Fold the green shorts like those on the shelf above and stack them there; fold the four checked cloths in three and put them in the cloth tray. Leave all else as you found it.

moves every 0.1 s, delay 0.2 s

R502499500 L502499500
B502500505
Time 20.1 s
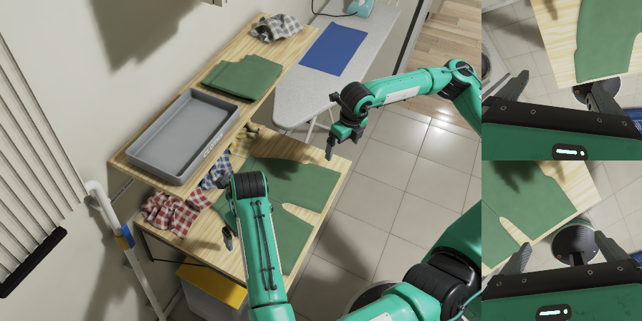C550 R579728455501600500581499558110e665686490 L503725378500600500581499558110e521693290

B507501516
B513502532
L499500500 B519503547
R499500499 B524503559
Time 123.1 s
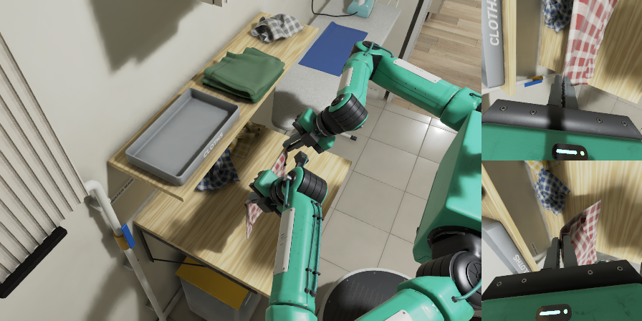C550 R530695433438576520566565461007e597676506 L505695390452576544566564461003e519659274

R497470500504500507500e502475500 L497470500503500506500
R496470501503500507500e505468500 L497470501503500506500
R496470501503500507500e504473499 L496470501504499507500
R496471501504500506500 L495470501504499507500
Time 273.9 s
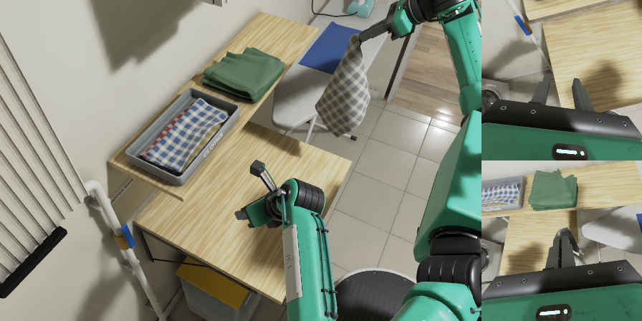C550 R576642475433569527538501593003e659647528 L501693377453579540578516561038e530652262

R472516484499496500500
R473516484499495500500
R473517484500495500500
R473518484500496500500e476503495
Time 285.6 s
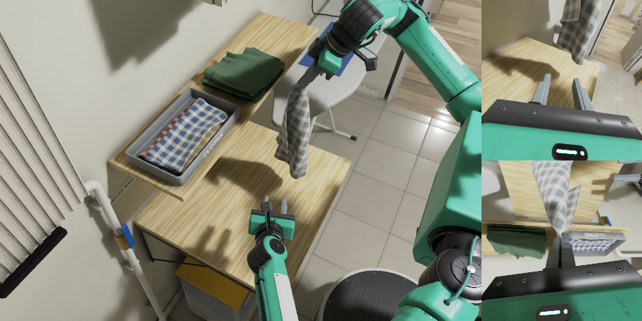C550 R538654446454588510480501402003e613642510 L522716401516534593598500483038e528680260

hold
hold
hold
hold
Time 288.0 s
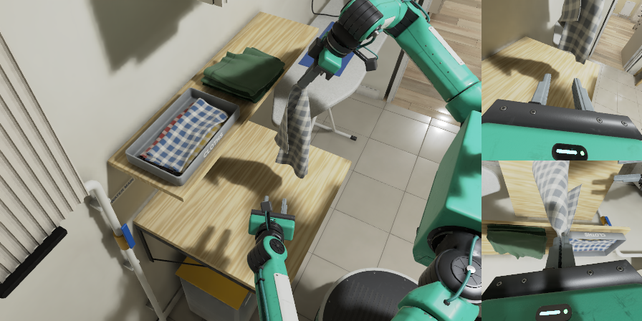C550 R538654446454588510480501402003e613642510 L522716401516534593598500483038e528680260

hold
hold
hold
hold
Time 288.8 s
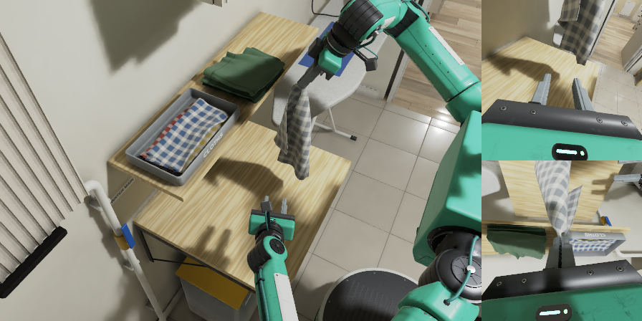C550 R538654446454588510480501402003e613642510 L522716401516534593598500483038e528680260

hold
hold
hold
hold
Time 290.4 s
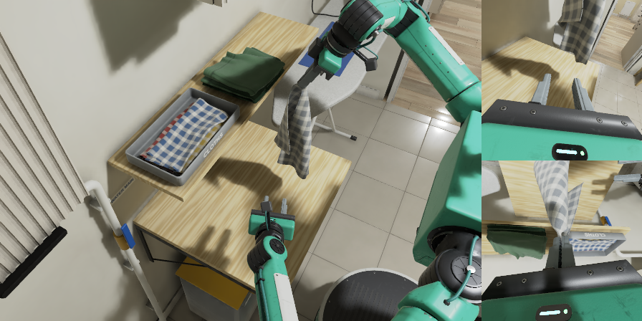C550 R538654446454588510480501402003e613642510 L522716401516534593598500483038e528680260

hold
hold
hold
hold
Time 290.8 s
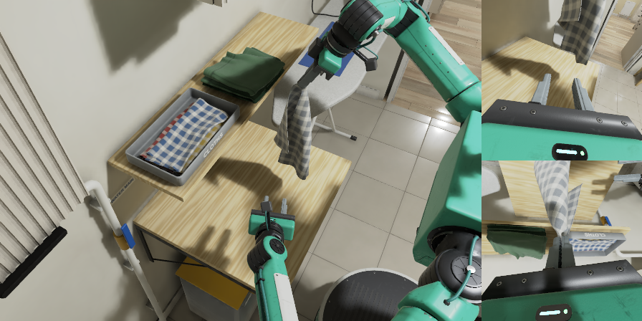C550 R538654446454588510480501402003e613642510 L522716401516534593598500483038e528680260

hold
hold
hold
hold
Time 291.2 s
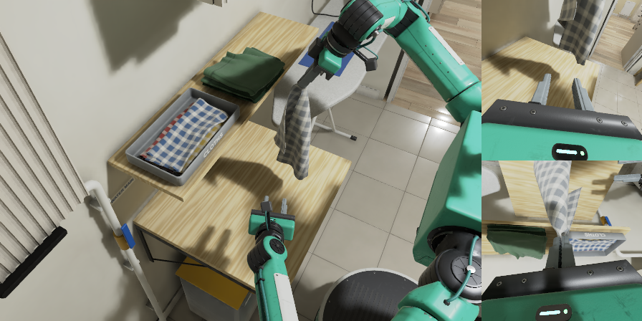C550 R538654446454588510480501402003e613642510 L522716401516534593598500483038e528680260

hold
hold
hold
hold
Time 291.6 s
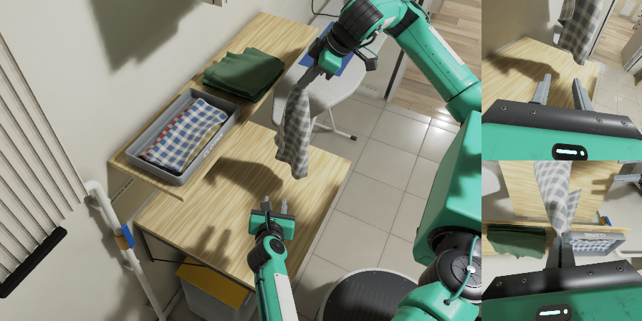C550 R538654446454588510480501402003e613642510 L522716401516534593598500483038e528680260

hold
hold
hold
hold
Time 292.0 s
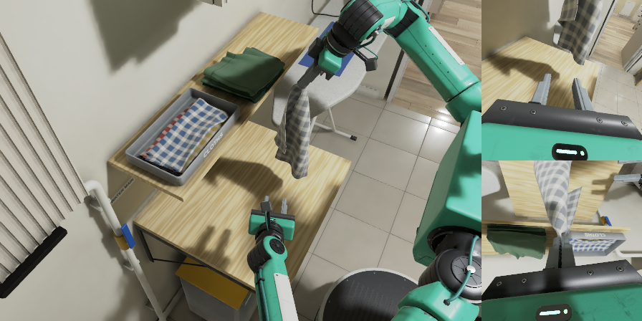C550 R538654446454588510480501402003e613642510 L522716401516534593598500483038e528680260

hold
hold
hold
hold
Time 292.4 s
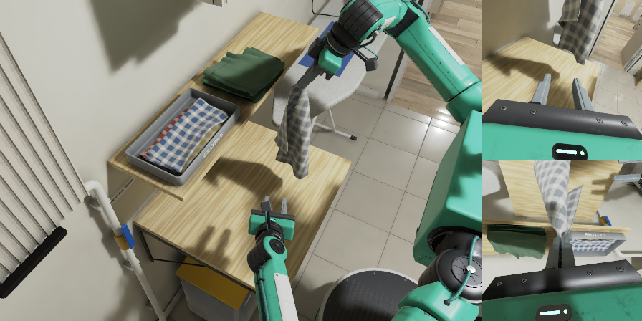C550 R538654446454588510480501402003e613642510 L522716401516534593598500483038e528680260

hold
hold
hold
hold
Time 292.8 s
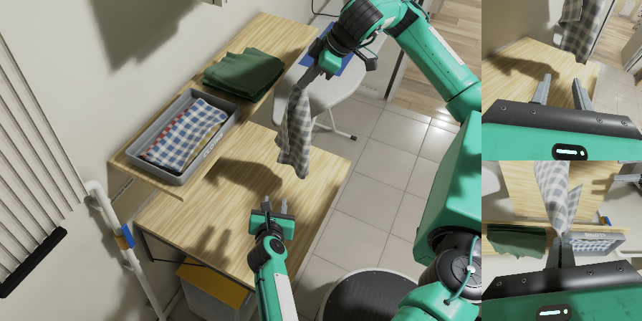C550 R538654446454588510480501402003e613642510 L522716401516534593598500483038e528680260

hold
hold
hold
hold
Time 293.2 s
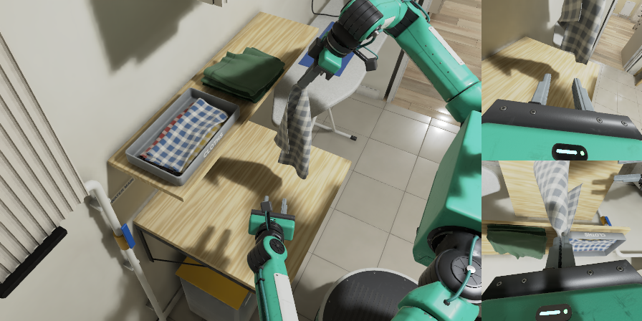C550 R538654446454588510480501402003e613642510 L522716401516534593598500483038e528680260

hold
hold
hold
hold
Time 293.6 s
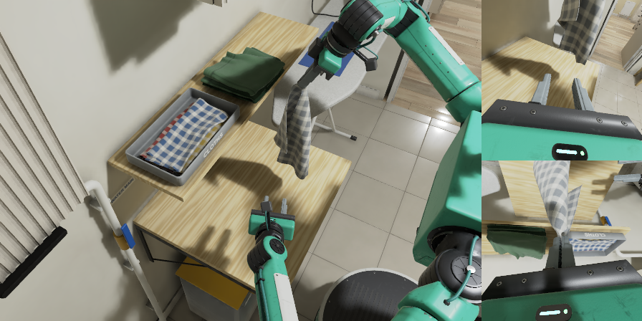C550 R538654446454588510480501402003e613642510 L522716401516534593598500483038e528680260

hold
hold
hold
hold
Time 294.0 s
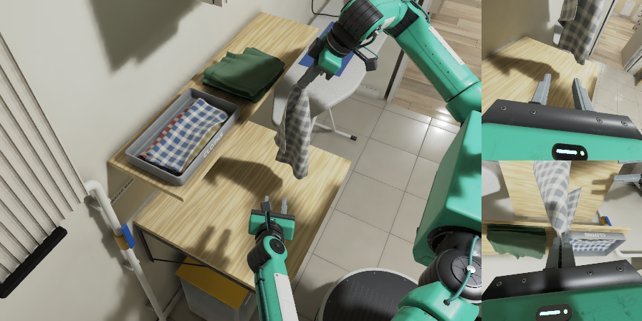C550 R538654446454588510480501402003e613642510 L522716401516534593598500483038e528680260

hold
hold
hold
hold
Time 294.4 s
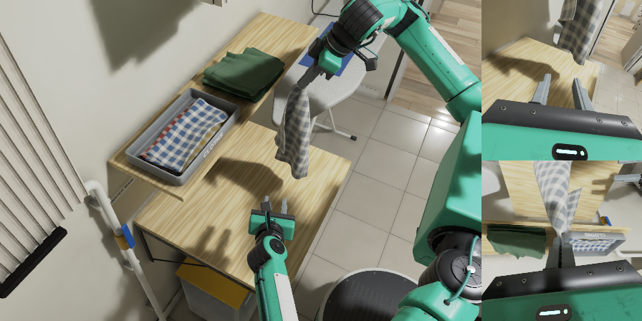C550 R538654446454588510480501402003e613642510 L522716401516534593598500483038e528680260

hold
L503497501
L504495502501499501500
L506493504501497501500
L507491505502495500500
L509489507502494500500
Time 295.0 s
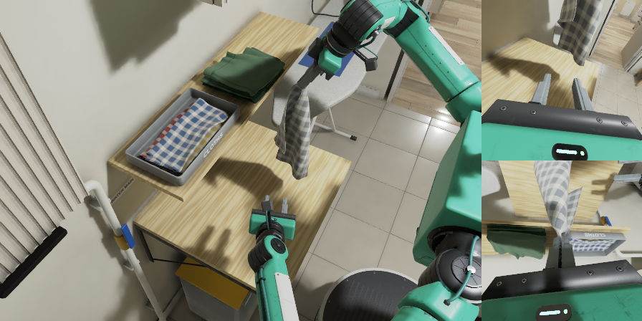C550 R538654446454588510480501402003e613642510 L522715401515533593599501484038e528678260

L510487509503494500500
L511486510503494500500
L511486510503493500500e491451520
L510486511503492500500e491445526
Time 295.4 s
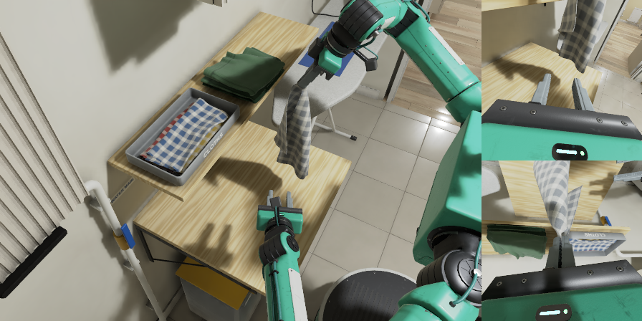C550 R538654446454588510480501402003e613642510 L526710404506529595600501493038e526670263

L509488511503492500500e492452529
L509488512504492500500e492464528
L509488512504492500500e492475526
Re502498500 L508490512504492500500e491481527
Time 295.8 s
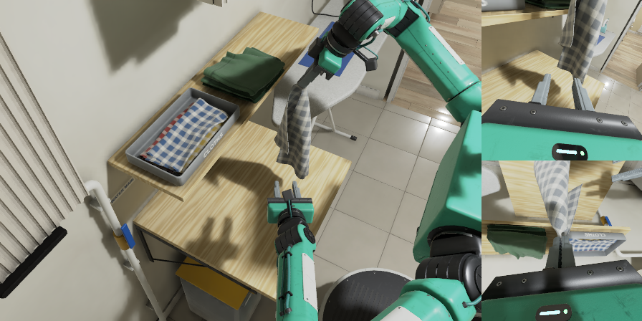C550 R538654446454588510480500402003e613642510 L529705409495524597600500505038e523649273

L508490513504493501500e491483529
L506490515503494501500e491485531
L504491517503495501500
L501492517503495500500
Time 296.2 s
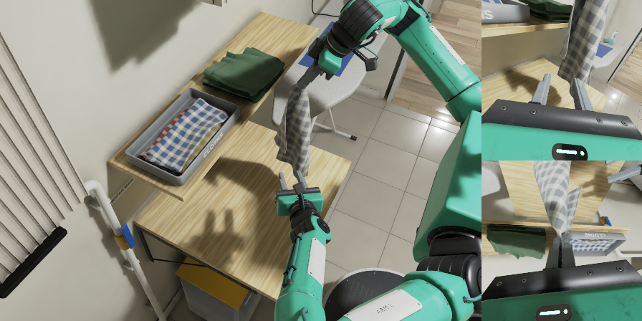C550 R538654446454588510480501402003e614641510 L532701413485520597599501515038e520641285

L499494517503495500500
L498495517503495501500
L498496517502496501500
L499497518
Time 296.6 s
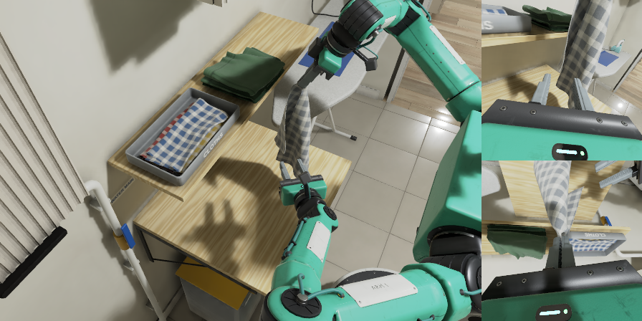C550 R538654446454588510480501402003e614641510 L531699421478516596598500522038e516638297

L498499518501499500500
L497500517
L497501516
L498501514
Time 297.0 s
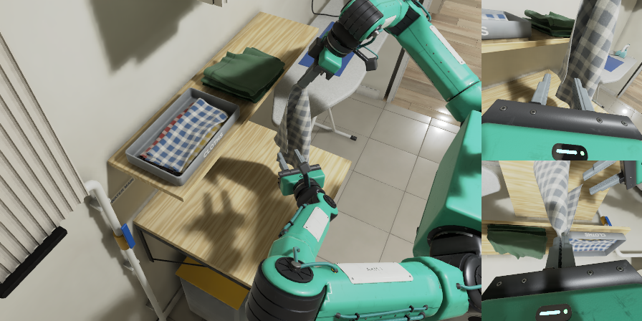C550 R538654446454588510480500402003e614641510 L530698428475514596597500525038e514637307

L498501512
L498501508
L499502506
R501499499
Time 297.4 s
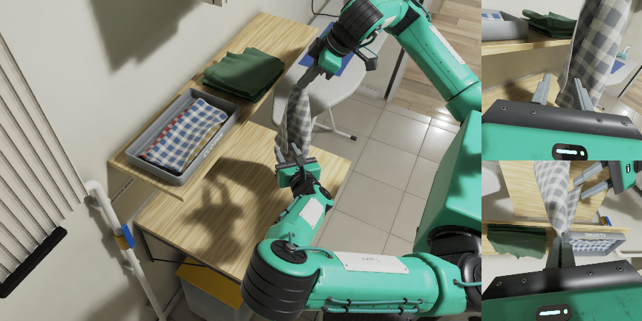C550 R538654446454588510480500402003e614641510 L528699434475514596597500525038e513637312

hold
hold
hold
hold
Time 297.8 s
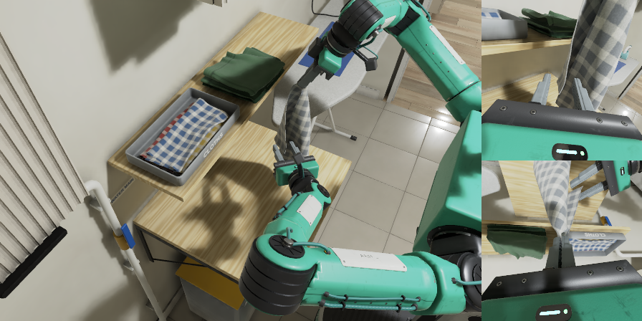C550 R538654446454588510480500402003e614641510 L528700435475514596597500525038e513637313

hold
L501499499
hold
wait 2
L501499500500500500462
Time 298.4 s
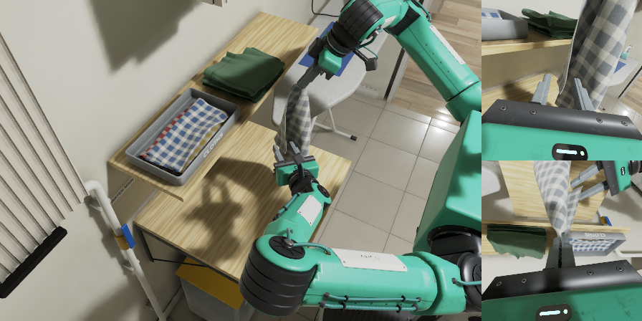C550 R538654446454588510480500402003e614641510 L528700435475514596597500525038e513637313

hold
hold
hold
hold
hold
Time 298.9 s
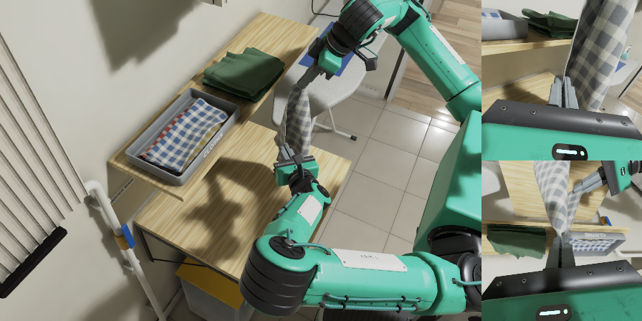C550 R538654446454588510480500402003e614641510 L528700435475514596597500525002e513637313

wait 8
R501500500502497500500 L501499499500501500500
R501501501504493500500 L501498498499502500500
R501502502506489500500 L500498496499504501500
R501503502507486499500 L500498495499505501500
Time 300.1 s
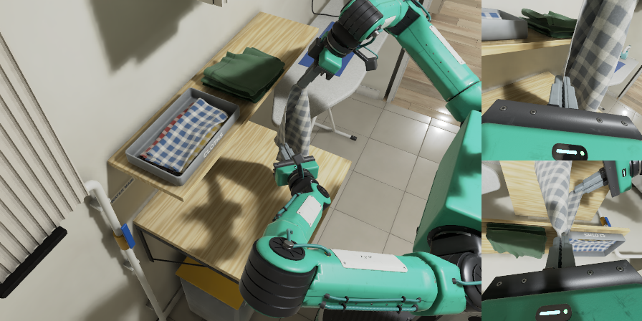C550 R537654446454588510484503401003e614641510 L527699435476514596597500524002e513637312

R500504502508484499500 L499498495499506500500
R500504501509484499500 L499498495499506500500
R500504502509484499500 L498498495499506501500
R500504502509484499500 L498498494498506502500
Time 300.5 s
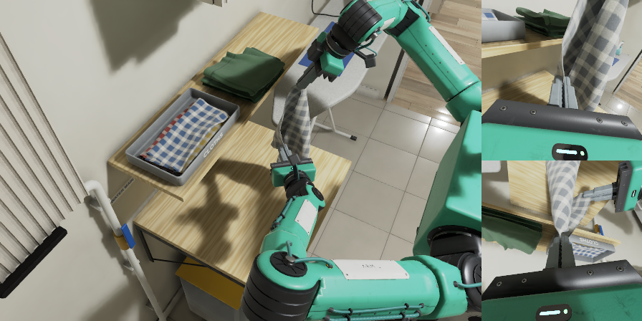C550 R537656447453588510506515401003e614643511 L527699433484516597599501516002e513639305

R501504503509484499500 L498498494497506502500
R501504503509485499500 L498497494497505502500
R501504503509485499500 L497497494497504502500
R501504502509484499500 L497497493497504503500
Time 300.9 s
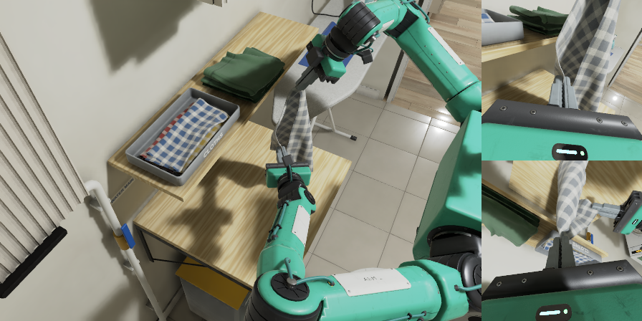C550 R537658449452587511532528410003e615645512 L525698430492519598600504507002e514641298

R501504502509484499500 L497497493497505503500
R500505502509484499500 L496497493497505503500
R499505502509484499500 L496498493497504503500
R499506502509485499500 L495498493496503504500
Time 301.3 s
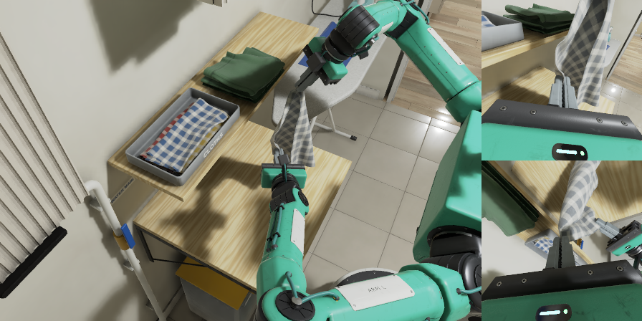C550 R536660450451587510552539424003e615646513 L523697427498523597600509500002e516643292

R500506502509485499500 L495497493496503504500
R500506502509485499500 L495496493495503505500
R498506501510484500500 L495496492495502505500
R498506501510484500500 L494495493495502505500
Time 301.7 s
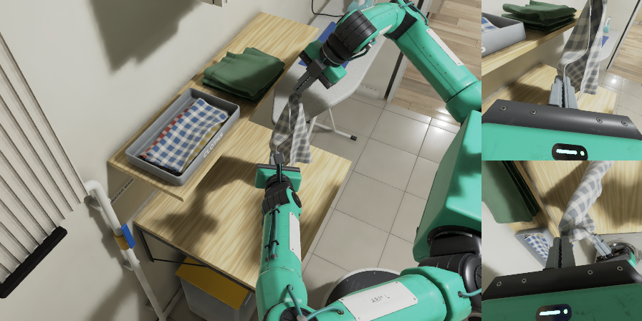C550 R535663450450586511568547444003e616648514 L520697424500529596599515495002e518643287

R498507502509485499500 L494496493495502505500
R498507503509485499500 L493496493495502505500
R497508503510485499500 L493496494495502505500
R498507502510485500500 L494495494495501506500
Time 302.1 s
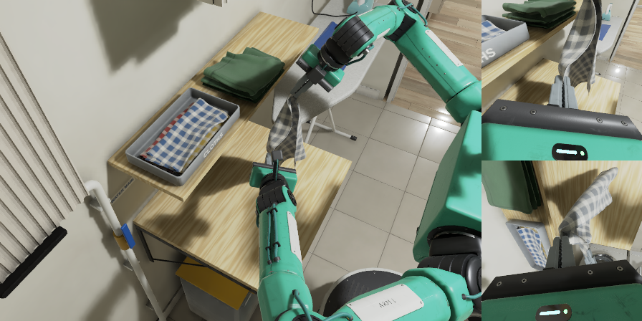C550 R534666451449585511578552465003e616650515 L517695422501535594598520492002e520641284

R498507501510484500500 L493495494494500506500
R498506502510485499500 L493495494494500507500
R497507502510485499500 L493495495494500507500
R496508501510485499500 L492495494494499507500
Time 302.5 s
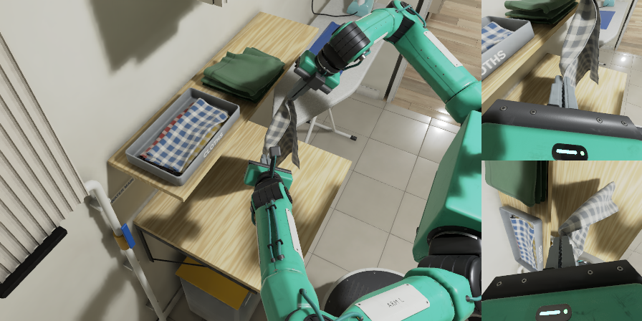C550 R532670452447584512584554494003e616651516 L513694419498543590595529489002e523635284

R496508501510485499500 L491495495494499507500
R496507501510485499500 L492495495494500507500
R496507501510485499500 L492495495493500506500e506487505
R496507501510485499500 L491495495493499507500e505489505
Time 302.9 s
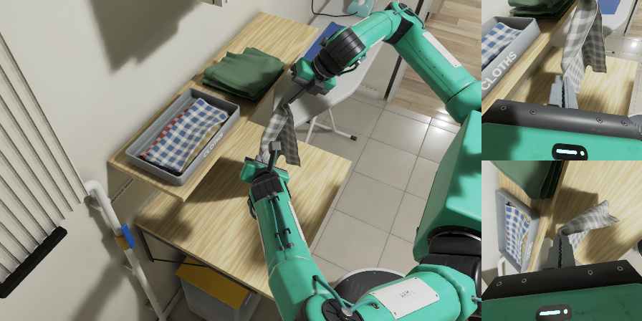C550 R530673452446583512584552518003e616653516 L510692417493549587592536487002e528626285

R496508501510485499500 L491495496493498508500e505489506
R496508501510485500500 L492495496493497508500e505489506
R495508500510485500500 L492495496493497508500e505489507
R495508500511485499500 L492494496493497509500e505489508
